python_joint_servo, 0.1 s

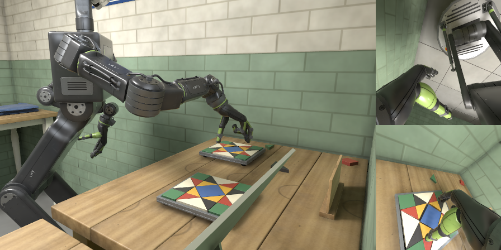R joints 61 42 -69 97 41 -69 51, 564 -181 881, 0 0 -100, 100 7 0, 95, tips 15 -8 124, 24 103 125, 6 102 126, -10 40 66, -22 39 59. L joints -60 3 -2 141 0 -108 26, -62 193 755, -86 -22 -46, -38 -32 87, 96, tips 15 12 123, 21 -106 124, 4 -106 125, -13 -107 122, -28 -104 102. Torso joints 421. Base. Camera 298 -1105 1135, 10 97 -21, 99 -10 0
right.servo_j([1.066, 0.731, -1.201, 1.701, 0.712, -1.203, 0.896])
right.gripper.move(0.095)
right.move_thumb(0.015, -0.008, 0.124)
right.move_index(0.024, 0.103, 0.125)
right.move_middle(0.006, 0.102, 0.126)
right.move_ring(-0.010, 0.040, 0.066)
right.move_little(-0.022, 0.039, 0.059)
left.servo_j([-1.053, 0.049, -0.039, 2.465, 0.000, -1.885, 0.454])
left.gripper.move(0.096)
left.move_thumb(0.015, 0.012, 0.123)
left.move_index(0.021, -0.106, 0.124)
left.move_middle(0.004, -0.106, 0.125)
left.move_ring(-0.013, -0.107, 0.122)
left.move_little(-0.028, -0.104, 0.102)
torso.move(0.421)
base.move(0.000, 0.000, 0.000)

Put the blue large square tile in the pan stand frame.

right.servo_j([1.097, 0.732, -1.184, 1.760, 0.732, -1.276, 0.916])
right.gripper.move(0.096)
right.move_thumb(0.015, -0.012, 0.124)
right.move_index(0.023, 0.106, 0.125)
right.move_middle(0.006, 0.107, 0.126)
right.move_little(-0.021, 0.039, 0.059)
